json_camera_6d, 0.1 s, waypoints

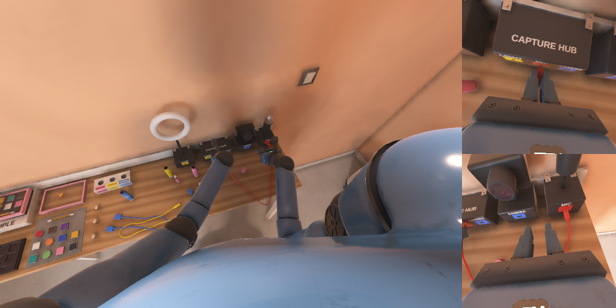R 165 -16 931, -25 -27 93, 95 -27 17, 26. L -62 24 944, -17 1 99, 95 -25 16, 11. Base. Camera 1656, 0 -53 -85
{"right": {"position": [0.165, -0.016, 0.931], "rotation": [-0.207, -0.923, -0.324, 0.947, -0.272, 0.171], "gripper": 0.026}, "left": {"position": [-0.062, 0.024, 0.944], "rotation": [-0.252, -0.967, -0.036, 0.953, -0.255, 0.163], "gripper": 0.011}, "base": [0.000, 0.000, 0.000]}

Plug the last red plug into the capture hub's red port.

{"right": {"position": [0.165, -0.017, 0.931], "rotation": [-0.204, -0.925, -0.320, 0.950, -0.267, 0.165], "gripper": 0.026}, "left": {"position": [-0.066, 0.013, 0.948], "rotation": [-0.251, -0.967, -0.044, 0.953, -0.255, 0.162], "gripper": 0.000}, "base": [0.000, 0.000, 0.000]}
